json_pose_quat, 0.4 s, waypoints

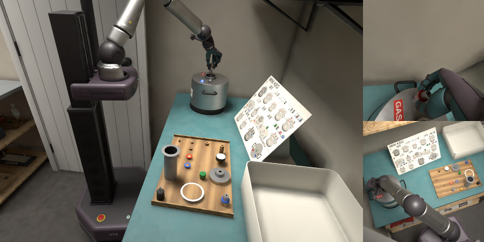R 581 279 1014, 1 0 -100, 76 65 0, 20, tips 15 29 124, 24 64 125, 6 65 125, -10 43 56, -22 42 51. Base. Camera 285 -992 1394, 9 85 -51, 100 -8 4
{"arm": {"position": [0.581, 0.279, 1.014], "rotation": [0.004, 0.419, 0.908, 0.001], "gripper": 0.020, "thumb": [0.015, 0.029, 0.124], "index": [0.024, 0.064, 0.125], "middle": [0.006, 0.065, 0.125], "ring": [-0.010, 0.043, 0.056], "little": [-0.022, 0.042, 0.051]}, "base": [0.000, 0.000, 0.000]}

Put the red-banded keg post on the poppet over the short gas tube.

{"arm": {"position": [0.581, 0.279, 1.004], "gripper": 0.006, "thumb": [0.017, 0.052, 0.116], "index": [0.022, 0.053, 0.121], "middle": [0.006, 0.055, 0.121], "ring": [-0.011, 0.043, 0.056], "little": [-0.021, 0.041, 0.051]}}
